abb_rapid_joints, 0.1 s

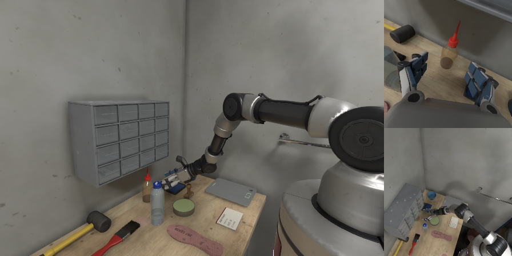R joints 28 80 74 -64 -45 28, 710 -175 125, 82 29 -50, 33 -95 -1, 100. Torso joints 241. Camera 149 462 575, 52 -83 -19, -84 -54 3
MoveAbsJ [27.8,79.9,74.0,-63.9,-45.1,27.5], vmax, fine, tool0;
g_MoveTo 99.7;
Set_torso [241.1];

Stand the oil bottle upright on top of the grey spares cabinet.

MoveAbsJ [25.7,84.0,66.4,-65.0,-42.3,31.1], vmax, fine, tool0;
